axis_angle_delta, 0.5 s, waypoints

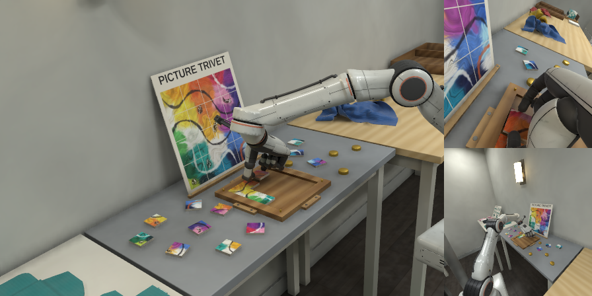R 629 357 843, 26 4 -96, 17 -99 0, 25, tips 24 34 155, 24 96 157, 9 64 88, -15 61 79, -32 60 72. Base. Camera -401 1234 1528, 74 -54 -40, -61 -79 -8

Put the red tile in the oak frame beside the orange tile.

position: 0.2 0.2 -0.9; gripper: 2.2; thumb: 0.0 0.0 -0.1; index: 0.0 -0.1 -0.1; middle: 0.0 0.0 0.0; ring: 0.0 0.0 0.0; little: 0.1 0.0 0.1
base: 0.0 0.0 0.0
